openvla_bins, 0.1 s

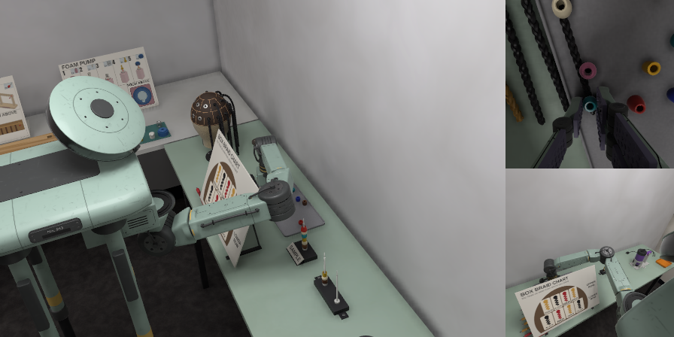R 69 122 2075, 9 82 57, 99 -13 4, 16. Base. Camera 2096, -9 -82 -57

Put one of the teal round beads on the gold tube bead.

128 126 127 128 128 128 0 128 128 128
